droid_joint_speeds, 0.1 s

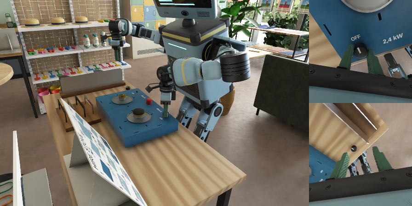R joints 118 84 -84 125 100 -102 76, 344 -402 215, 1 0 -100, -56 -83 -1, 54. L joints 123 53 -117 131 89 -74 39, 351 224 87, -1 0 -100, -59 -80 0, 31. Torso joints 474. Base. Camera 864 982 614, -45 -76 -46, -86 51 0

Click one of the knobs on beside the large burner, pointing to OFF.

[0.00, 0.00, 0.00, 0.00, 0.00, 0.00, 0.00, 0.51, -0.06, -0.01, -0.03, -0.01, -0.07, 0.04, 0.01, 1.00, 0.000, 0.000, 0.000, 0.00]
